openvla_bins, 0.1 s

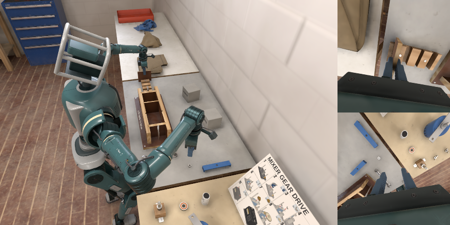R 98 165 962, 0 74 67, -20 66 -72, 42. L -201 -328 1791, 0 73 68, 22 66 -72, 8. Base. Camera 1065, 1 -74 -68

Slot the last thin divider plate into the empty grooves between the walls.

128 128 128 128 128 128 97 129 119 120 128 128 128 1 128 128 128
